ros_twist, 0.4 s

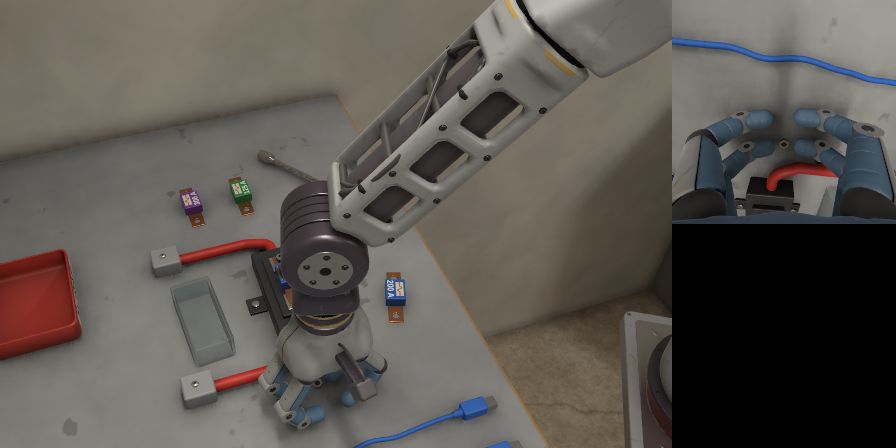R 756 131 -2, 0 0 -100, 74 68 0, 20, tips 18 -18 131, 18 18 131, -18 18 131, -18 -18 131. Base. Camera 643 572 715, 16 -69 -70, -97 -23 0

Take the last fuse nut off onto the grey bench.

twist: {linear: {x: 0.000, y: 0.000, z: 0.042}, angular: {x: 0.00, y: 0.00, z: 0.00}}
gripper: {position: 0.021}
thumb: {thumb_x: 0.000, thumb_y: 0.000, thumb_z: 0.000}
index: {index_x: 0.000, index_y: 0.000, index_z: 0.000}
middle: {middle_x: 0.000, middle_y: 0.000, middle_z: 0.000}
ring: {ring_x: 0.000, ring_y: 0.000, ring_z: 0.000}
cmd_vel: {linear: {x: 0.000, y: 0.000}, angular: {z: 0.000}}
